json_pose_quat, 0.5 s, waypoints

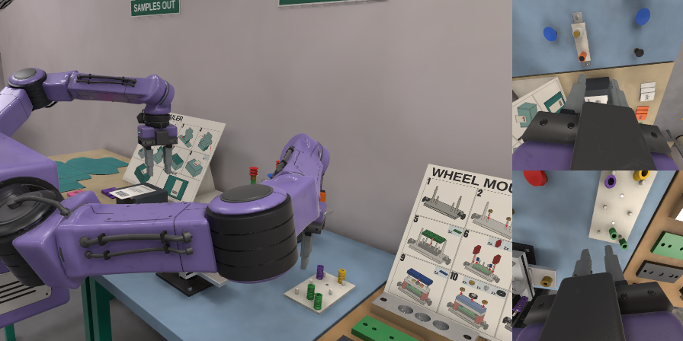R 503 -334 91, -1 1 -100, 43 -90 -1, 25. L 493 146 172, 0 -1 -100, -96 27 0, 38. Base. Camera -80 -779 477, 69 67 -27, 70 -71 4
{"right": {"position": [0.503, -0.334, 0.091], "rotation": [0.004, -0.976, -0.220, 0.003], "gripper": 0.025}, "left": {"position": [0.493, 0.146, 0.172], "rotation": [0.001, 0.605, -0.796, 0.003], "gripper": 0.038}, "base": [0.000, 0.000, 0.000]}

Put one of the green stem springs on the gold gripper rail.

{"right": {"position": [0.525, -0.361, 0.057], "rotation": [0.001, -0.960, -0.281, -0.001]}, "left": {"rotation": [0.001, 0.605, -0.796, 0.002]}, "base": [0.000, 0.000, -0.001]}
